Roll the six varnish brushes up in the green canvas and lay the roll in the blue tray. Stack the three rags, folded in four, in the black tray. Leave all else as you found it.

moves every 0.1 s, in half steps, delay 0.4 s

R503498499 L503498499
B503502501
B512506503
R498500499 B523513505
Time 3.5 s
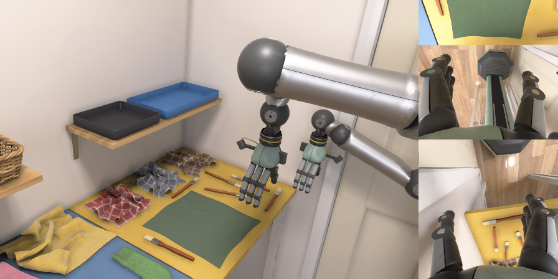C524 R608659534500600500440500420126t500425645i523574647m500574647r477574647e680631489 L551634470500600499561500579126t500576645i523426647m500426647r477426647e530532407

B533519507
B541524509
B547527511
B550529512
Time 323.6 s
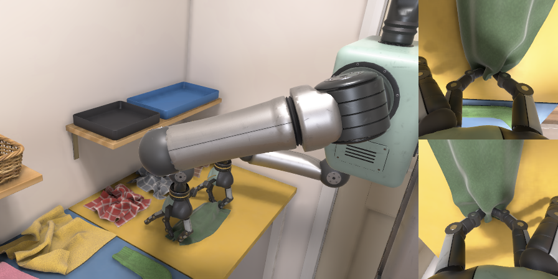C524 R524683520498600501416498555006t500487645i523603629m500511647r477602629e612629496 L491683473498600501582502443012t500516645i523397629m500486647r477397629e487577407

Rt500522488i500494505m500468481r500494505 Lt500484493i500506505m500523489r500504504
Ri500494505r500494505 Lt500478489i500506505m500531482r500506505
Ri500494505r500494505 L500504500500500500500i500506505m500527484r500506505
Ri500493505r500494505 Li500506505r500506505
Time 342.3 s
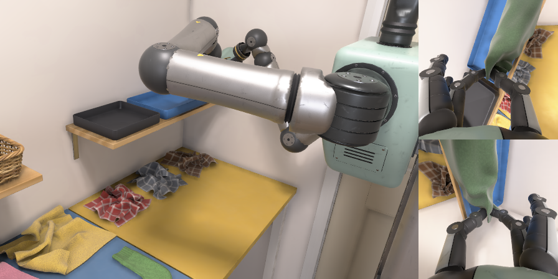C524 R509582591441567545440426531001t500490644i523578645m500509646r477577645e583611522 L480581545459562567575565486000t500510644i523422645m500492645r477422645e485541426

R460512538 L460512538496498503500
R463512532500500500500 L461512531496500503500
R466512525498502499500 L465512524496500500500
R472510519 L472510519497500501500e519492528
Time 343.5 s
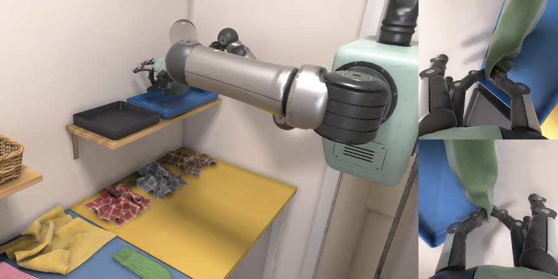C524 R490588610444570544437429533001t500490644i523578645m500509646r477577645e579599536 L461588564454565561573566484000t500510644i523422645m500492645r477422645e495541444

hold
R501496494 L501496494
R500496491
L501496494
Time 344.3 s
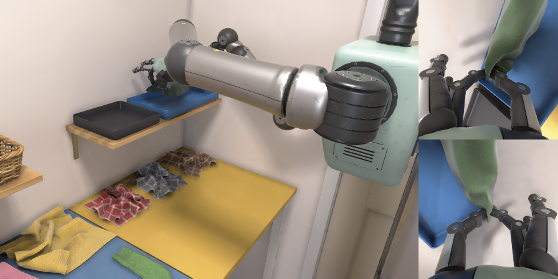C524 R490588609444570544437429533001t500490644i523578645m500509646r477577645e579599536 L460588563455565560574566484000t500510644i523422645m500492645r477422645e495541444

hold
hold
hold
hold
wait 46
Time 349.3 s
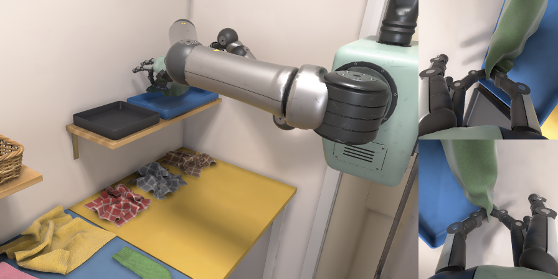C524 R490588609444570544437429533001t500490644i523578645m500509646r477577645e579599536 L460588563455565560574566484000t500510644i523422645m500492645r477422645e495541444

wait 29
R499498497 L500500496
R499502497 L499504497
R498508499499500502500 L496508498
R496512500 L496512498502500501500
R496514500502500501500 L496514498
R496514500 L496516500501500503500
R497514501501500503500 L498516499
R498514499 L499518497
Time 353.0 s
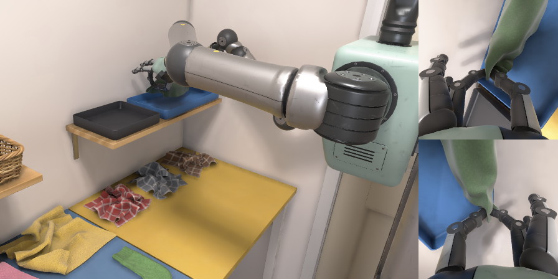C524 R490589610444570544438429533001t500490644i523578645m500509646r477577645e579599536 L460589564455565561574566484000t500510644i523422645m500492645r477422645e495542444

R500518496 L499516497
R502516496 L500516496
R505514496501500498500 L506516494
R508512493499500497500 L509514491499500497500
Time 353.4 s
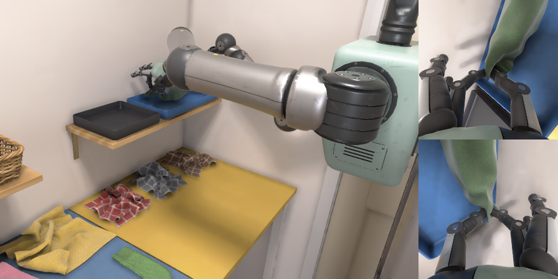C524 R488593611443569544439428533001t500490644i523578645m500509646r477577645e580601535 L459593564454565561573567484000t500510644i523422645m500492645r477422645e495545444

R510510490497500496500 L510510490497502496500
R513508489497500494500 L511508488496502495500
R514506487495500493500 L514506487494502494500
R515506488493500492500 L516504486492504494500
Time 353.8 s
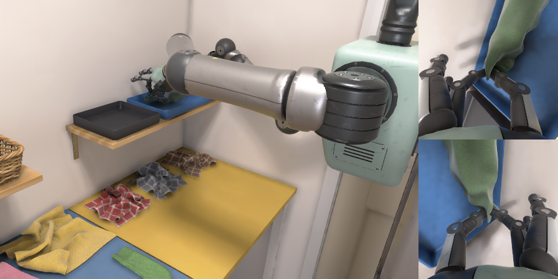C524 R489597610444570544438429533001t500490644i523578645m500509646r477577645e582603534 L459597564454565561573567484000t500510644i523422645m500492645r477422645e495547444

R516502486493500492500 L516502486493504492500
R516500486493502492500 L516502486493504492500
R516500486494502490500 L516500486493504492500
R518500487492500489500 L518500487493504492500e503488511
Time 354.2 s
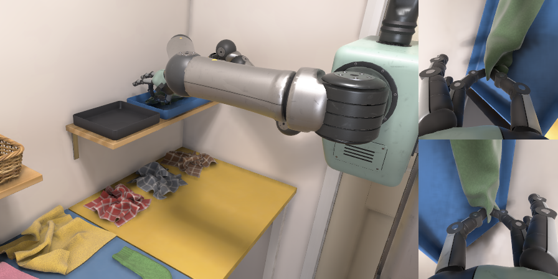C524 R491600608447573542435433535001t500490644i523578645m500508646r477577645e581603534 L462600562458569559575563481000t500510644i523422645m500492645r477422645e495547444

R517498489491500491500 L516500486493504492500
R513500489493502492500 L515500488493504492500
R510500490495502493500 L512500490495502493500
R508498493 L508498493497502496500
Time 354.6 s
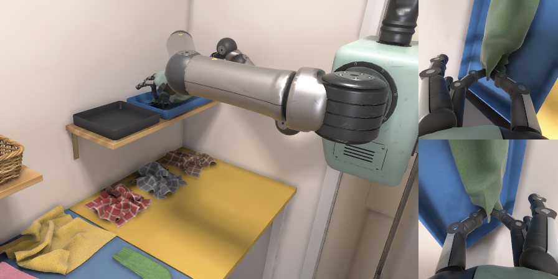C524 R495601606453579539431439539001t500490644i523578645m500508646r477577645e580602534 L465601560464574556578557475000t500510644i523422645m500492645r477422645e495545444

hold
hold
hold
hold
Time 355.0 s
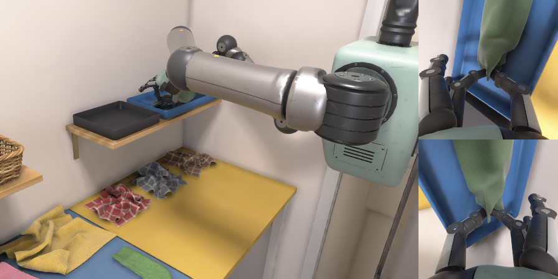C524 R498601605457583535428445543001t500490644i523578645m500508646r477577645e580601534 L468601559469579554581552471000t500510644i523422645m500492645r477422645e496544445

hold
R502498496
hold
hold
hold
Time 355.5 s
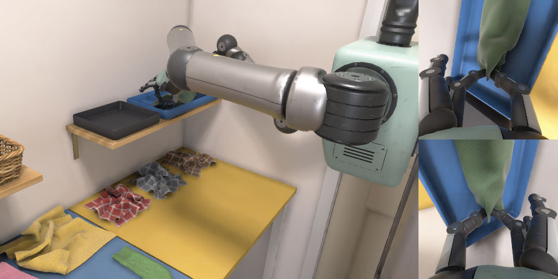C524 R498602605457583535428445543001t500490644i523578645m500508646r477577645e580601534 L468601558470579554580551470000t500510644i523422645m500492645r477422645e496544445

hold
hold
hold
hold
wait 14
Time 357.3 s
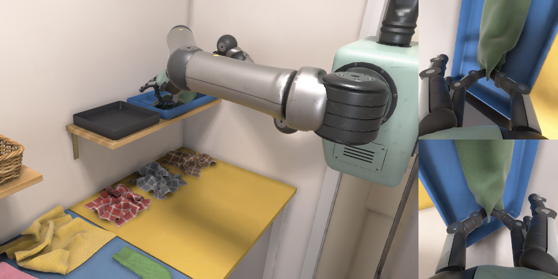C524 R498602605457584535428445543001t500490644i523578645m500508646r477577645e580602534 L468601558470579554580551470000t500510644i523422645m500492645r477422645e496544445

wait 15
R502498496499500497500 L502500496499500497500
R502500496497500496500 L503502495497502496500
R502502496495500493500 L503504495497504494500
R500504496494500490500 L500506496494504490500
R500506496492500489500 L500506496492504489500
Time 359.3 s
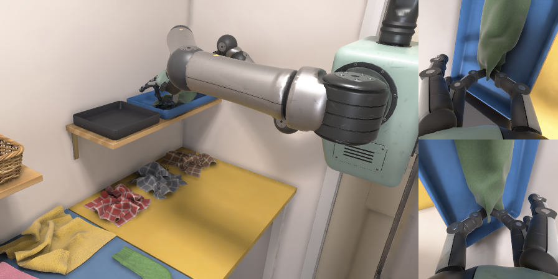C524 R498602604458584535427446543001t500490644i523578645m500508646r477577645e579601534 L468601558470579553581551470000t500510644i523422645m500492645r477422645e496544445

R502508496492502489500 L502506496494504490500
R502502496495502493500 L503504495495504493500
R502500496497500496500 L503502495
R501500494499500497500 L503500495499500497500
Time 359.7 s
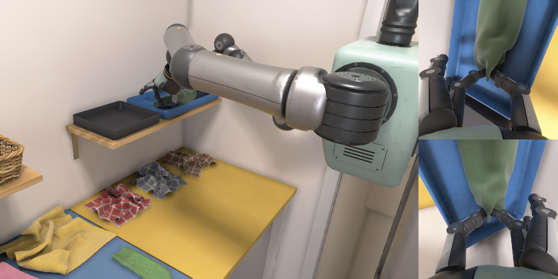C524 R498603604464588531424453545001t500490644i523578645m500508646r477577645e578598536 L468603558477583551583544466000t500510644i523422645m500492645r477422645e498543448

hold
hold
hold
hold
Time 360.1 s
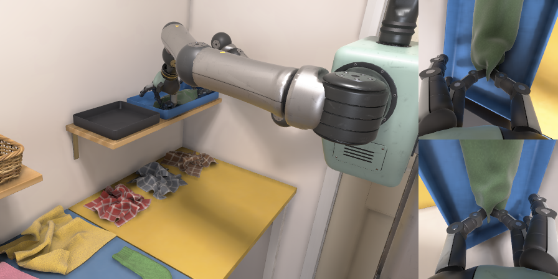C524 R498604604468590529423458547001t500490644i523578645m500508646r477577645e577597537 L468604558481585549584540463000t500510644i523422645m500492645r477422645e500543451

hold
Rt500517491i500503498m500474485r500504499 L501498494t500485492i500497498m500523487r500497499
Rt500505497i500513493m500489494r500512494 Lt500496497i500487493m500509495r500488494
Rt500492500i500518489m500506499r500518490 Lt500508500i500483490m500493500r500479487
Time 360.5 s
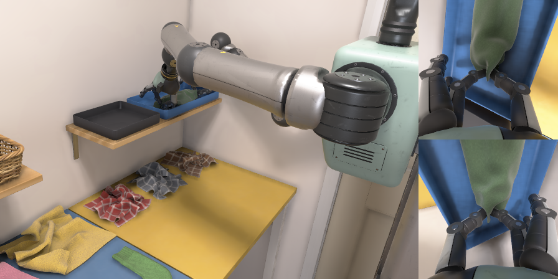C524 R498604604468590529423458547001t500490644i523578645m500508646r477577645e577597537 L468604558481585549584540463000t500510644i523422645m500492645r477422645e500543451

Rt500489501i500518489m500512501r500516490 Lt500511501i500482489m500488502
R501496498t500487501i500513491m500514501r500512491 Lt500513501i500487491m500485502r500487491
Rt500492501i500509493m500510502r500507495 Lt500508501i500490492m500491502r500492494
Rt500496500m500503500 Lt500504501
R502498496 Lr500498498
Rr500504496 Li500499499
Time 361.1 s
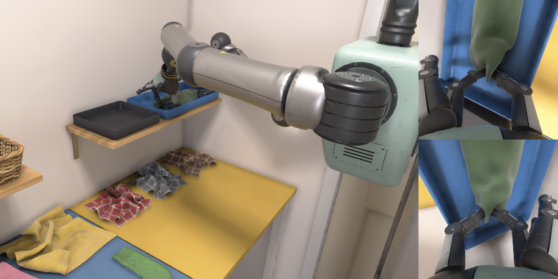C524 R498604604468590529423458547013t500484645i523596635m500515646r477595635e577596537 L468604558481585549584540463013t500517644i523404635m500486646r477404634e500543451

R502496496 L501496494t500499500m500501500
Lr500498498
Li500499499
R501496498 L503496495
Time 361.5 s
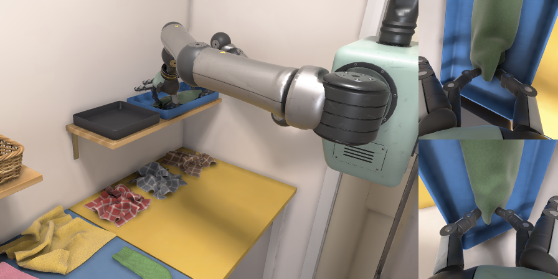C524 R498604604468590529423458547025t500478645i523602630m500520646r477599632e577596537 L468604558481585549584540463025t500522645i523398630m500479647r477398630e500543451

R503494499 L501496494i500498498
R504492497 L501494494
R504490497 L499492493502500501500
R504486497502498501500 L500486491
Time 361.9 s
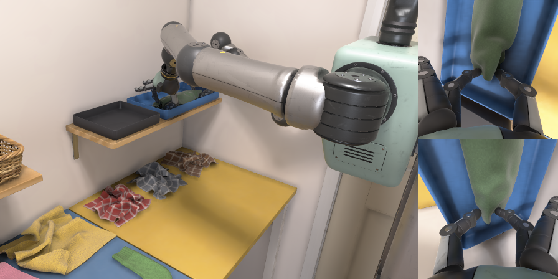C524 R498604604468590529423458547025t500478645i523602629m500520646r477602629e577596537 L468604558481585549584540463024t500522645i523399631m500480647r477400631e500543451

R504482497503498504500 L499482488504500502500
R505480498503500504500 L502478488503498504500
R505478498504500502500 L500478487503498504500
R507474499505500503500 L500476487505498503500
